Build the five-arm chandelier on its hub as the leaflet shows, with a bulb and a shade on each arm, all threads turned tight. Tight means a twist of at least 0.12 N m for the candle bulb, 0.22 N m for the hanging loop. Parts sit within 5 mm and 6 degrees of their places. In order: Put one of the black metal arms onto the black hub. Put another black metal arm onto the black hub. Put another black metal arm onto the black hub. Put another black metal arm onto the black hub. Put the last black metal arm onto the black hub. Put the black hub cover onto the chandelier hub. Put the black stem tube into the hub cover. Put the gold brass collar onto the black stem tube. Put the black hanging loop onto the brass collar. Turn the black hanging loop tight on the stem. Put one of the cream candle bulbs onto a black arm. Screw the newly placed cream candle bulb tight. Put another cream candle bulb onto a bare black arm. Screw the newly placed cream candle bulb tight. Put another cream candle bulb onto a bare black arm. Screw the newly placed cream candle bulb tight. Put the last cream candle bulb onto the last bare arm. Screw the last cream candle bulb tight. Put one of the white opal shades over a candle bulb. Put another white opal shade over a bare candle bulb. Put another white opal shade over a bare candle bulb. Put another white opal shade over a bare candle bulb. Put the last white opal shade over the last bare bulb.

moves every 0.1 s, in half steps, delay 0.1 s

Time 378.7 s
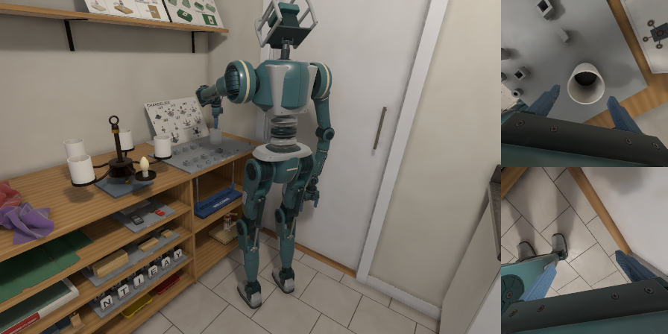C524 R603738624500600500588500547110e610608622 L446625687500600500492500600088e443562613

L496552503
L499550502
L500534500
L500516500
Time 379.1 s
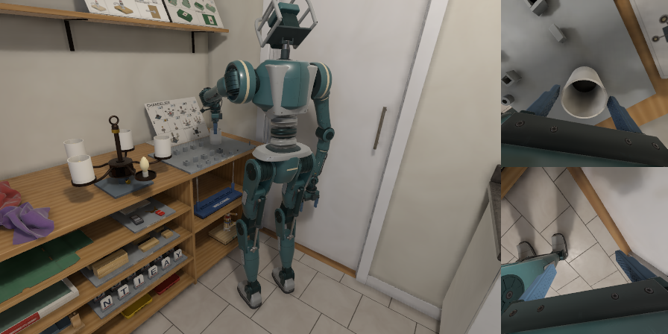C524 R603738624500600500588500547110e610608622 L445635687500600500492500600088e447565614

hold
hold
L500500500500500500478
L500500500
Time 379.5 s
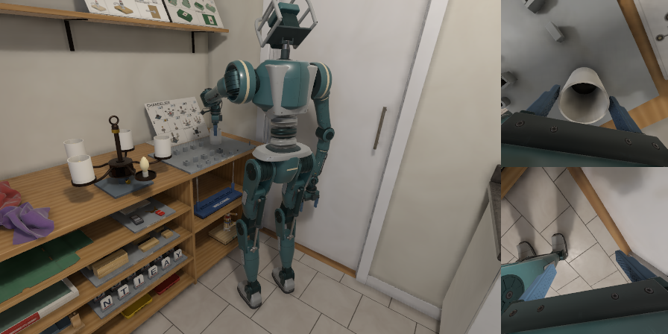C524 R603738624500600500588500547110e610608622 L445636687500600500492500600086e448565614

hold
hold
hold
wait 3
L501500503
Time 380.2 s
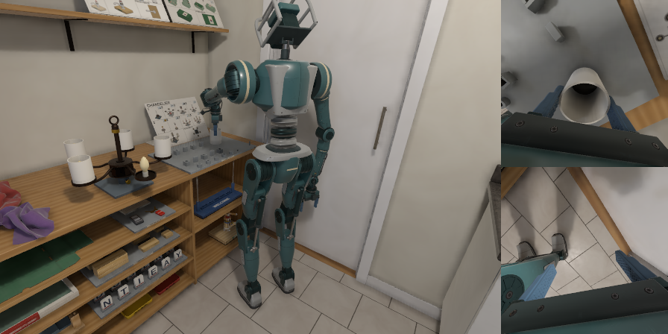C524 R603738624500600500588500547110e610608622 L445636687500600500492500600076e448565614

hold
hold
hold
L500486500
L499470497
